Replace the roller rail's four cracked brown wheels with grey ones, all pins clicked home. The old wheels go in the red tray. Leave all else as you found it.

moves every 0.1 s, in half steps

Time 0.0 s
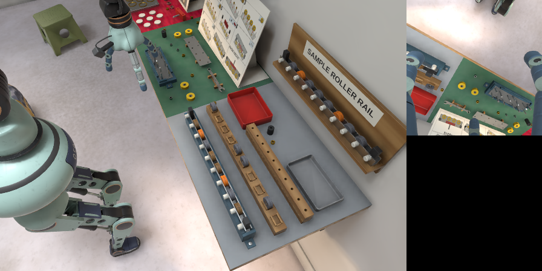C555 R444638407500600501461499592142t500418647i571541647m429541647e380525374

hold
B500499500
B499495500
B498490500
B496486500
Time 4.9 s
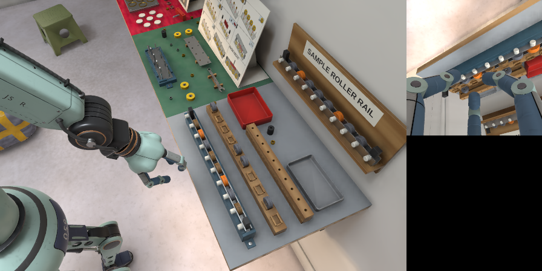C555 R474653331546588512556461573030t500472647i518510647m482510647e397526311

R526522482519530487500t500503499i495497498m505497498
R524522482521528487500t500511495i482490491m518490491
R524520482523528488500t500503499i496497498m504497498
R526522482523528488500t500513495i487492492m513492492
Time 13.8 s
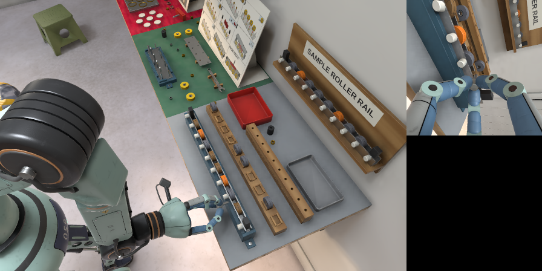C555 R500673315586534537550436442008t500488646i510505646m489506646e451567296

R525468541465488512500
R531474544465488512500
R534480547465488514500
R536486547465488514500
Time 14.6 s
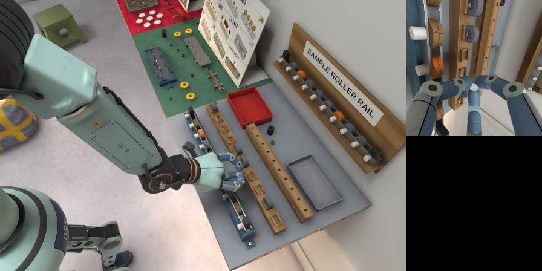C555 R514667335570566527570430489008t500489646i510506646m489506646e434547314

R531494540467486514500
R530494536469484517500i483493489m517492490
R531492532469484517500
R532492526471484517500
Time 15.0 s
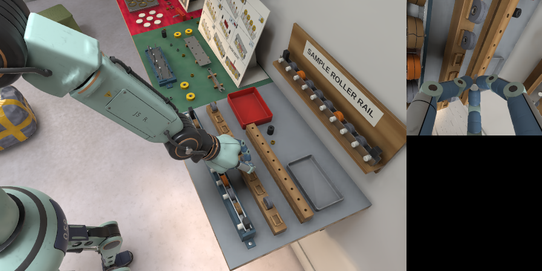C555 R521666343559579517578439514008t500489646i510506646m489507646e432547319

R533494522470482519500
R534496516472480519500
R534498514474480520500
R536498513476480520500
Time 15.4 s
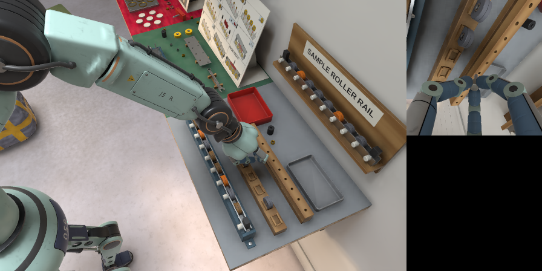C555 R528666346545589508582456537008t500489646i510506646m489507646e436551322

R539500509478478522500
R542504505480478523500
R544508502480480523500
R543510500480478523500
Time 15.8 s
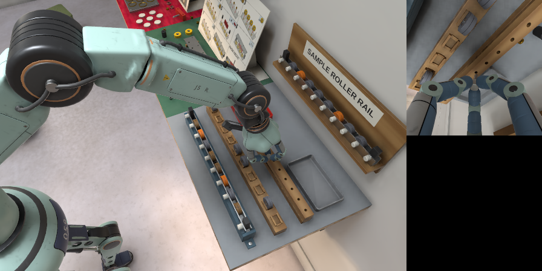C555 R537667347528596499580478556008t500489646i510506646m489507646e445563325

R541510497480478523500
R537510497480478523500
R533512496482476521500
R527512495482474519500
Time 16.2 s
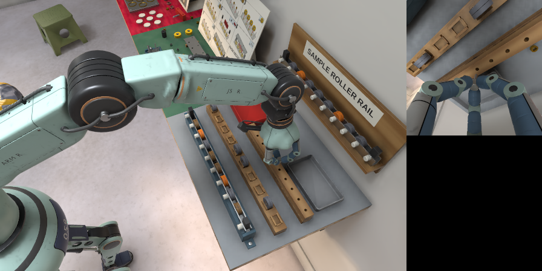C555 R544670346512599489570499571008t500489646i510506646m489507646e455582328

R520512491481476517500
R509512496488486510500
R502512500495496503500
R500506500
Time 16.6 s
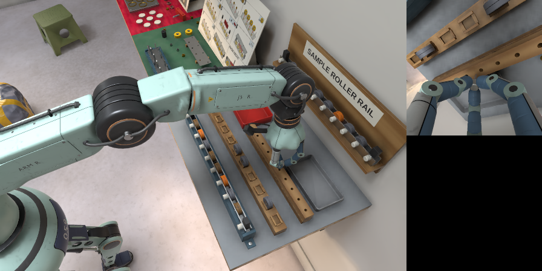C555 R545672345506598483563510577008t500489646i510506646m489507646e459597330

hold
hold
hold
R503508507
R504516513t500511495i482492490
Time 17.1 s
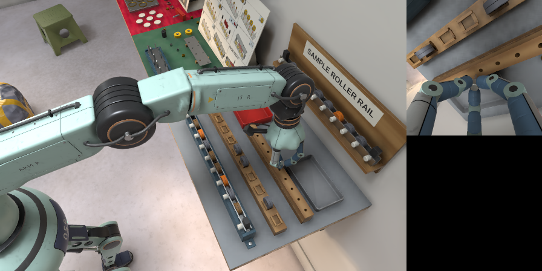C555 R545673346507598483563509577008t500489646i510506646m489507646e459599330

R503518509
R502512502
R500508500
R500510500
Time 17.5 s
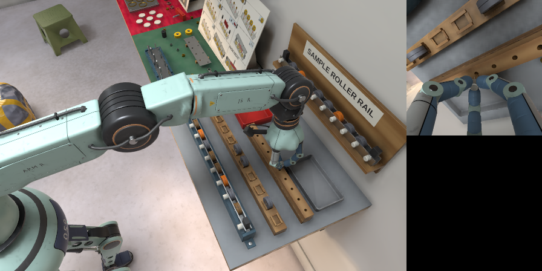C555 R546676347507598483563509577008t500489646i510506647m489507646e460602331

R502512500
R500512500
R500506500
hold
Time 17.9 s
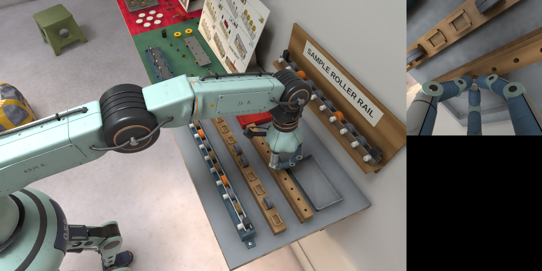C555 R546678347507598483563509577008t500489646i510506647m489507646e460603331

hold
R500506500
R500512500
R500514500
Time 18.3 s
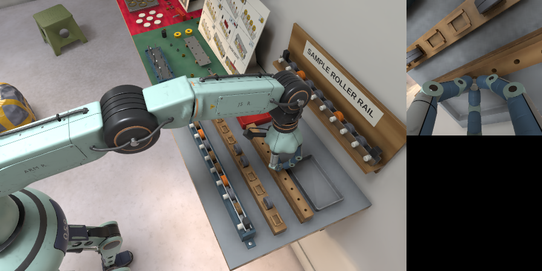C555 R546679347507598483563509577008t500489646i510506647m489507646e460604331

R500510500t500508496i486494492m513494493
R500506500t500503499i495498498m505498498
Rt500499500i501501500m499500500
Rt500497500i503502500m497501500
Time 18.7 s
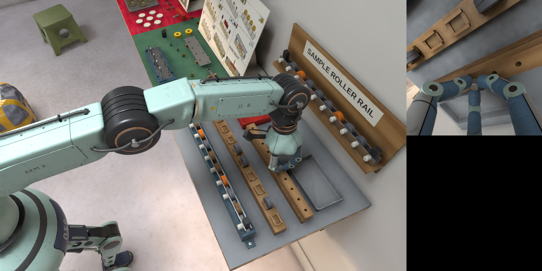C555 R546680347507598483563509577010t500488647i511507647m488507647e460605331

Rt500495500i504502500m496502500
Rt500492499i507504499m494504499
Rt500494500i505503500m496502500
Rt500497500m498501500
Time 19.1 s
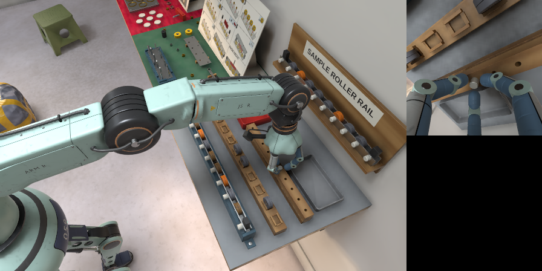C555 R546680347507598483563509577023t500481646i516510647m483510646e460605331

R500498500i501500500
R500484500i501500500
R498466498500502500500
R490456488501510496500
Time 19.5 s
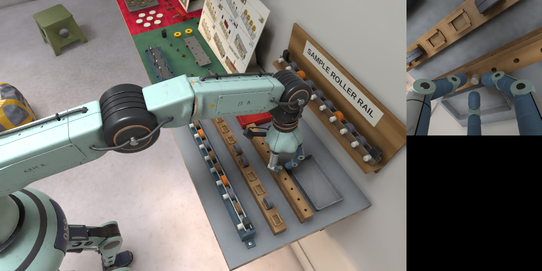C555 R546677347507598483563509577024t500480646i517510647m483510646e460602331

R478458476499520494500
R469468468497528491500
R468482466498532489500
R465492467498532489500
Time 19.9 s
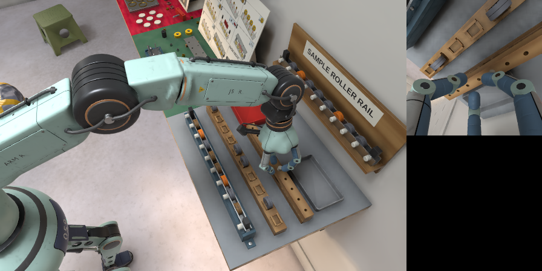C555 R540670340510598480577505563024t500480646i517510647m483510646e455582328

R466498465498532489500
R466498465498532489500
R468498466498532489500
R468500466498532489500
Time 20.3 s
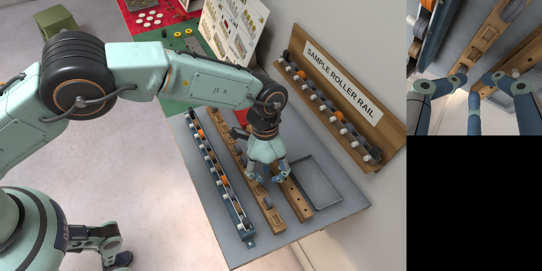C555 R533670333513596476591499542024t500480646i517510647m483510646e450570326

R468500466498532489500
R468498466498532489500
R468498466498532489500
R466500465498532489500
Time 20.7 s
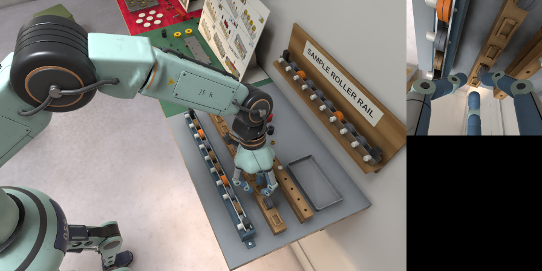C555 R526669325514595472598491519024t500480646i517510647m483510646e446563324

R466500465498532489500
R466500465498532489500
R464504465497532491500
R465510469499524494500
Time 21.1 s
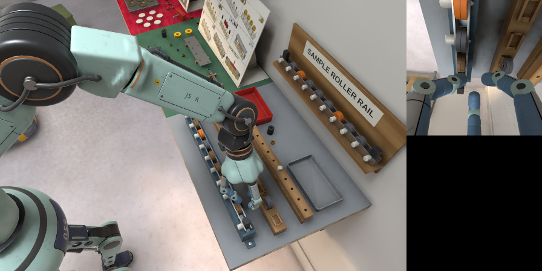C555 R518670317514593467598483495024t500480646i517510647m483510646e442558322

R471512479499514496500
R484508489
R494502497500502500500
hold
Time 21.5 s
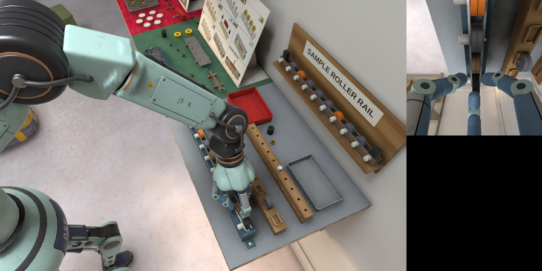C555 R514671314514593465598481489024t500480646i517510647m483510646e441556321

R500500500
R500502500i499499500
R501510504t500503499i495497498m505497498
R503516509t500499500i499500500m499500500
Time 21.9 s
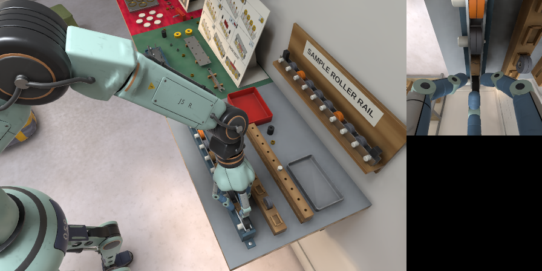C555 R514673314514593466598481488020t500481646i515509646m484509646e441556321

R503518507t500503499i496498498m504498498
R502518502t500500501i502501501m499501501
R500514500
R500510500t500499501
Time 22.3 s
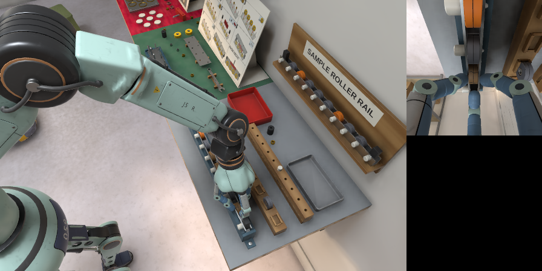C555 R514676315514593466598481489021t500481647i516509646m484509646e443559322

R498506500
hold
R500502498
Rt500505500i496498500m504498500
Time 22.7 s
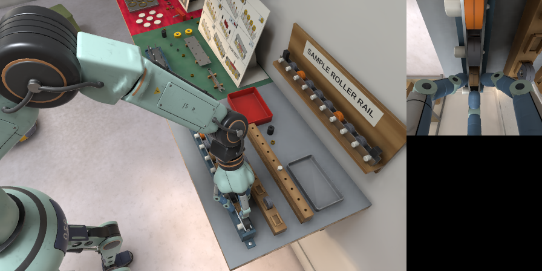C555 R514677315514593466598481489022t500481647i516509647m484510646e443559322

R500500500
Rt500501500i498499500m504497500
Rt500499499i501500499m504497500
Rt500501499i498498499m502498500
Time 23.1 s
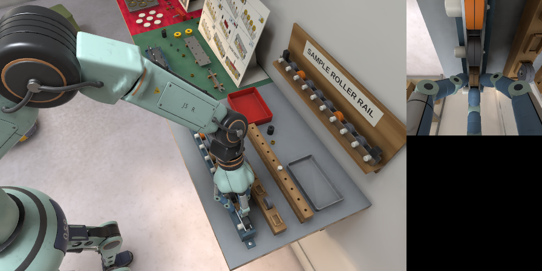C555 R514677315514593466598481489017t500482647i515510647m489507647e443559322

Rt500507498i494496498m503498498
Rt500508498i493495497m504498497
R500496500
R500492500i495496497
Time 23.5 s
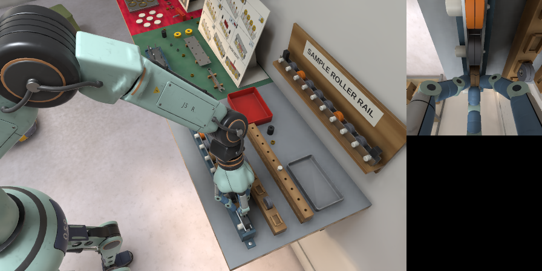C555 R514676315514593466598482489009t500487646i512509646m492504644e443559322

R502484500t500503499i496496498m500500501
R500478500t500502499
R500472500i497496499
R500470500
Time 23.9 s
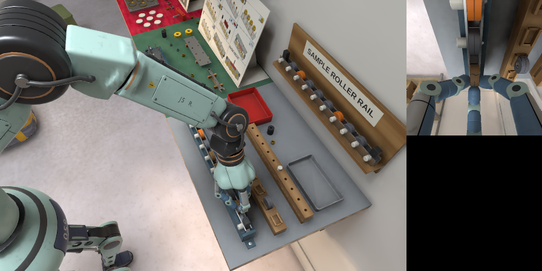C555 R514671315514593466598481489009t500486646i512509646m492505645e441556321

R500470500m500500499
R500472500
R500482500
hold
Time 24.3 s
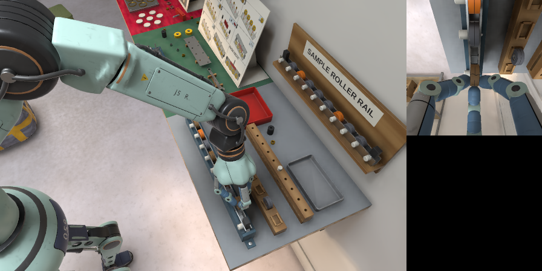C555 R514666315514593466598481489009t500486647i511508647m492505644e439554321

hold
hold
R504500521502500498500
R508500546507500497500
R510502567509498496500
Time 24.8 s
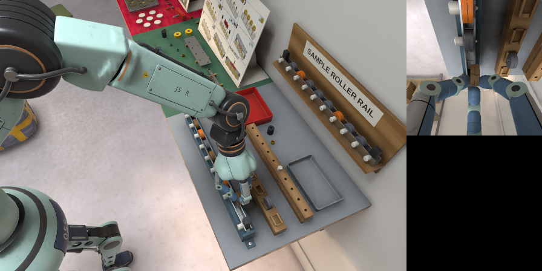C555 R515666320515593468597481488009t500486647i511508647m492505644e439554322

R514502580511498494500
R517502588514498492500
R517502597516498493500
R517502599516496493500
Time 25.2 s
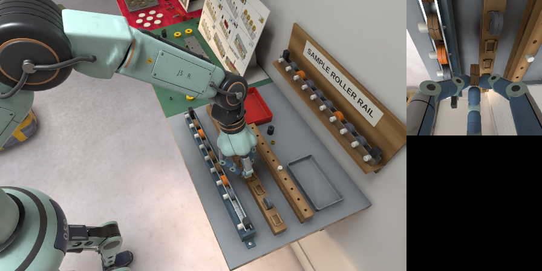C555 R518667339520595477597477487009t500486647i511508647m492505644e439557328

R517502599516496493500
R517502599516498493500
R517502597516498493500
R517502597516498493500
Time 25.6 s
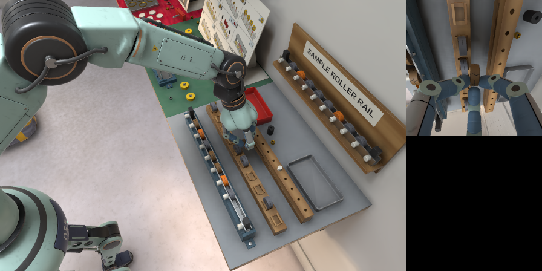C555 R522667361525596487595473487009t500486647i511508647m492505644e440562336

R517502599516496493500
R517502599516496493500t500504498i497495497
R517502597516498493500t500505498i496495497m501499500
R517502599516498493500
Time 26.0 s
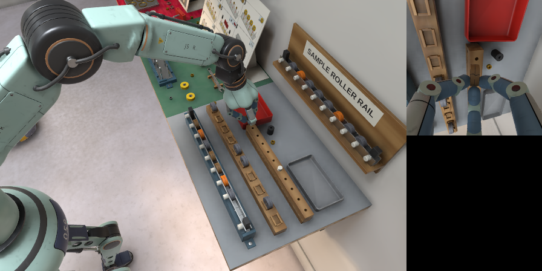C555 R526668383530595498594470485009t500486646i511508646m492505644e441569343

R517502599516496491500
R519502599516496491500
R519504597516498493500
R518510593514498492500
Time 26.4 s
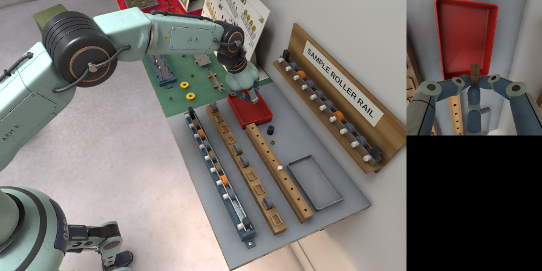C555 R530668405535593509593467483008t500486646i511508646m492504644e442579351

R515518584511498494500
R512526567
R510530548505498497500
R506520525t500504498i498495498
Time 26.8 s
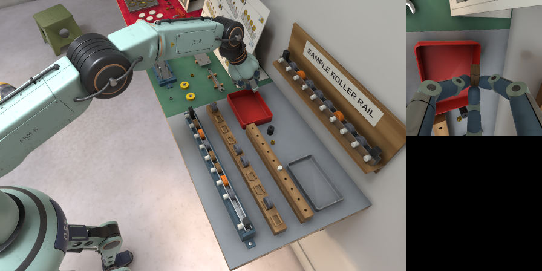C555 R533673420537592514592465483008t500486646i511508646m492504644e444595358

R503506507m499501500
hold
Rt500503499
R500504500
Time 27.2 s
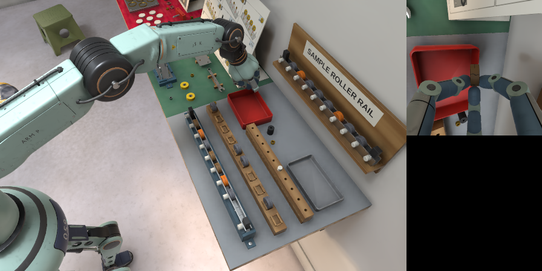C555 R533674421538591515592465483009t500486646i512508646m492505644e444596358

R500520500
R500536500
R500544500
R500546500
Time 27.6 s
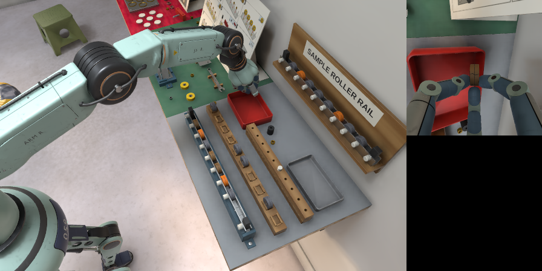C555 R533681421538591515592465483010t500486647i512508646m492505644e444600359

R500540500
R500528500t500503499i498497499
R500514500t500501500i499499500
Rt500499500i501501500m499501500
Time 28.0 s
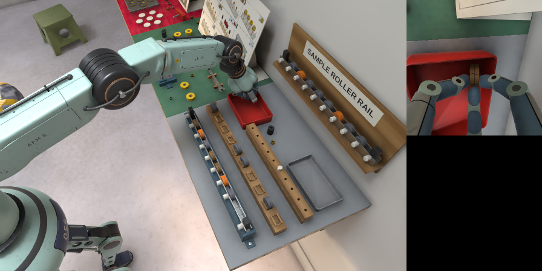C555 R533687421538591515592465483010t500486647i512508647m492505644e445604359

R500500500t500497500i503501500m497502500
Rt500495499i504502499m495503500
Rt500496500i504502500
Rt500497500i502501500m496502501
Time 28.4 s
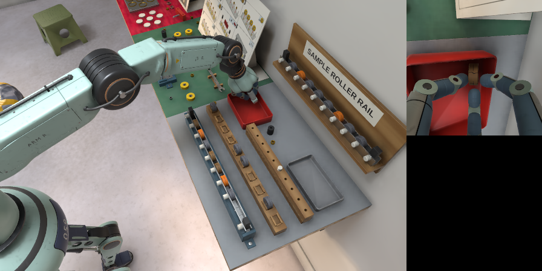C555 R533687421538591515592465483018t500481647i515510646m488507644e445604359

Ri501500500m496502501
Ri501500500m497502502
Rm497501502
Rm498501501
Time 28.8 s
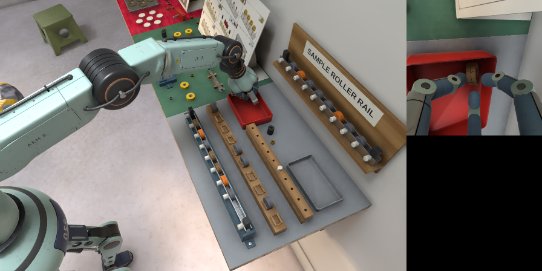C555 R533687421538591515592465483023t500480647i517510646m483510646e445604359

hold
hold
R500478500i500499500
R500456498
R500436490500500502500
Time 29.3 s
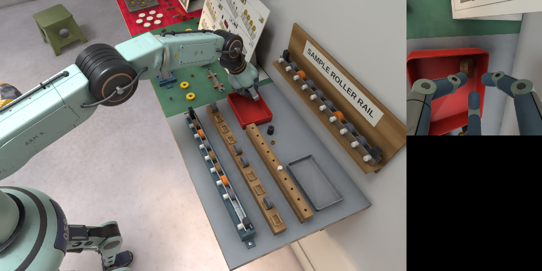C555 R533681421538591515592465483024t500480647i517510646m483510646e444600359

R500432478499500504500
R501450447497500506500
R503476417494500509500
R503492403496500513500
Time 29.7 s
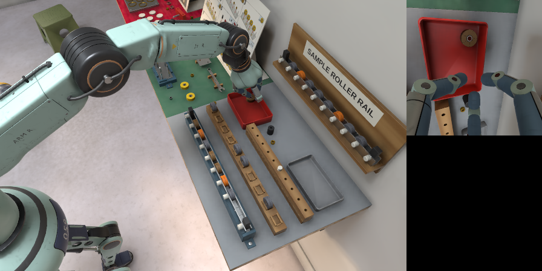C555 R533672408533593513594469483024t500480647i517510646m483510646e445587353

R502498401496500513500
R502500401496500513500
R504500401494502513500
R503502403494502511500
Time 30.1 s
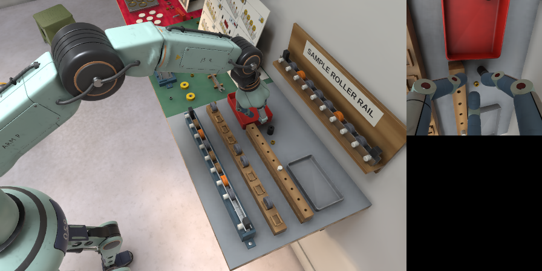C555 R534672386525596510596477484024t500480647i517510646m483510646e447579343

R503502403494500511500
R502500401496500513500
R502500401496500513500
R504500401494500511500
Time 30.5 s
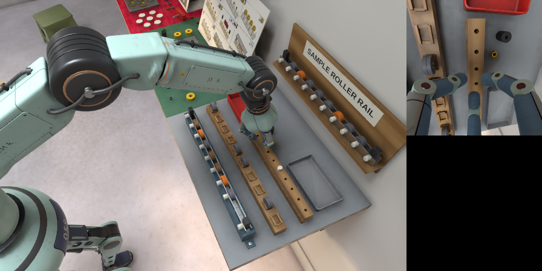C555 R534672364516598507598485485024t500480647i517510646m483510646e449574333

R504502401494500511500
R504502401496500513500
R503500403496500513500
R501500405494500511500
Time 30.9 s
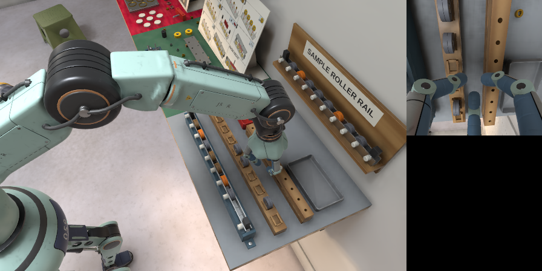C555 R534672342507600504599493485024t500480647i517510646m483510646e452573324

R501502405494500511500
R501504413494500511500
R503506425496500509500
R502510441
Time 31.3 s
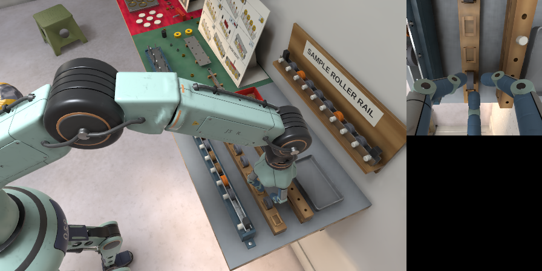C555 R535673324500600501599500485024t500480647i517510646m483510646e455575315

R502512458498500502500
R500508478
R499504494
hold
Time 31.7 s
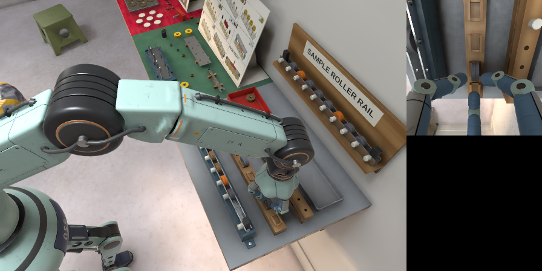C555 R535675320500600500599500485024t500480647i517510646m483510646e456576313

hold
R502508500
R504518501
R502520500
R500518502
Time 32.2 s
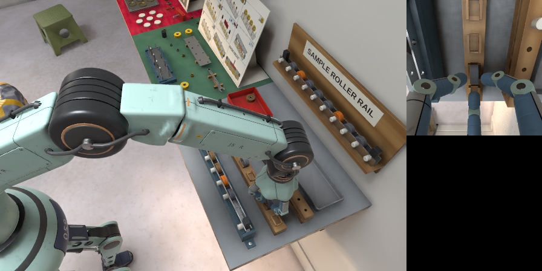C555 R535678320500600500599500485024t500480647i517510646m483510646e456578313

R500516502
R500514500
hold
hold
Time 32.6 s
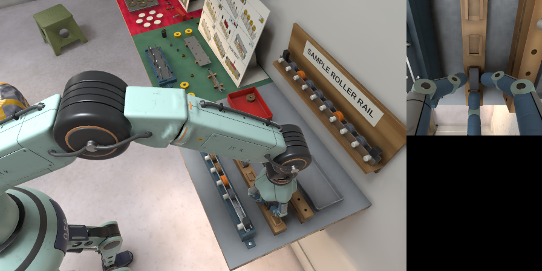C555 R535681320500600500599500485024t500480647i517510646m483510646e457579313

R500500500t500505500i496498501m505497501
Ri492496501m508495501
Rt500506500i496498500m504498500
Rt500506500i494497499m505497499
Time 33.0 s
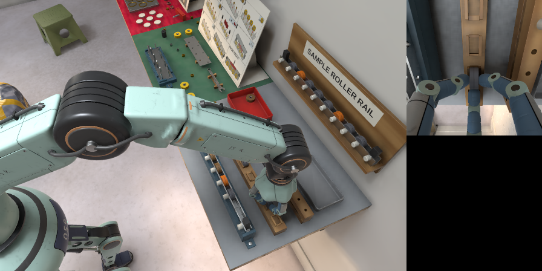C555 R535680320500600500599500485014t500484647i513508648m487507648e457579313

Rt500503499i496497498m505497498
Rt500505497i492495496m509495496
Rt500508495i488492493m513493493
Ri487492492m513493492
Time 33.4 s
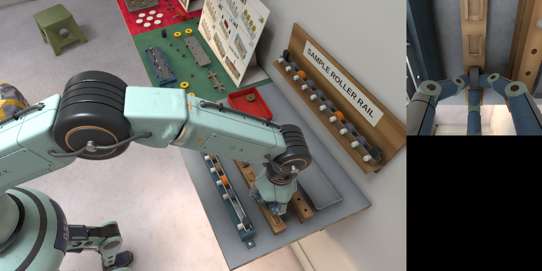C555 R535680320500600500599500485011t500486647i512507647m489506647e457579313

Ri488493493m512493493
R500496500m511494494
R500490500t500508496
R500484500i490492494m508495496
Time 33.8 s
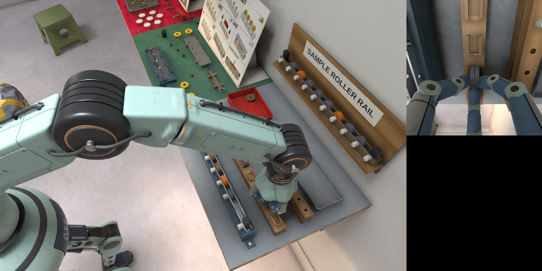C555 R535680320500600500599500485008t500486646i510508646m493504645e457579313

R500480500t500506497i494493496m502499499
R500476500i495491496m498501501
R500474500
R500474500i496490496
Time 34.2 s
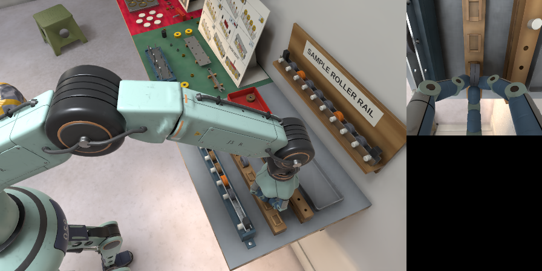C555 R535675320500600500599500485007t500486646i510508646m493504645e456576313

R500478500
R500486500
hold
Rt500508497i495490496m500501501
